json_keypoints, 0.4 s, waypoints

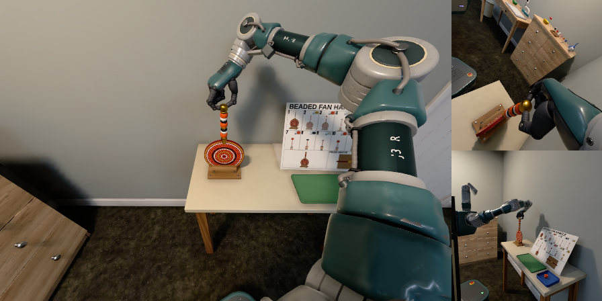R 562 -230 312, -2 0 -100, -2 100 0, 11, tips 16 29 106, 18 64 108, 6 44 63, -10 42 57, -22 42 51. Base. Head -25 42. Camera 130 -39 555, 67 -31 -67, -42 -91 0
{"arm": {"points": [564.5, -230.2, 432.4, 562.2, -245.7, 312.5, 561.6, -215.2, 312.4], "thumb": [15.9, 28.8, 106.5], "index": [18.4, 64.2, 107.9], "middle": [6.5, 44.4, 63.1], "ring": [-9.7, 41.7, 56.6], "little": [-21.8, 41.7, 50.8]}, "base": [0.0, 0.0, 0.000], "head": [-0.437, 0.732]}

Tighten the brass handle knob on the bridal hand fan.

{"arm": {"points": [563.6, -230.8, 431.9, 559.5, -241.2, 312.0, 562.2, -221.4, 311.9], "thumb": [19.6, 37.7, 102.3], "index": [19.6, 54.7, 103.6], "middle": [6.5, 44.5, 62.9], "ring": [-10.7, 42.6, 55.7], "little": [-21.5, 41.7, 50.5]}, "base": [-0.2, 0.0, 0.000], "head": [-0.435, 0.733]}
